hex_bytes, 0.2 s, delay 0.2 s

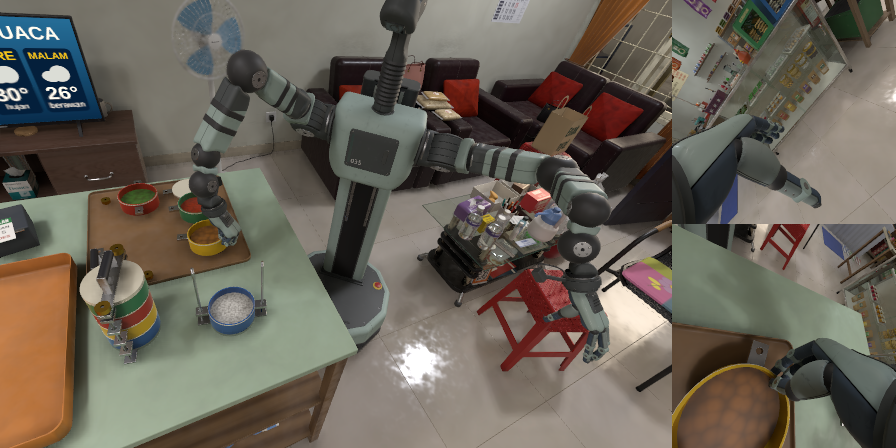R -217 752 704, -32 94 10, 90 33 -27, 0, tips 13 34 104, 20 44 104, 3 44 105, -8 34 51. L 583 584 367, 1 100 -5, -44 5 90, 81, tips 13 10 103, 18 -89 104, 3 -89 105, -11 -90 102. Base. Camera 810, 10 67 73, 99 -15 0

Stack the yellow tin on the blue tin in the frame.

6F0862619802805817FFF8008008008008008008008008008008077ED7FB7FC803800800800000800800800800800800800800800800800800800800800
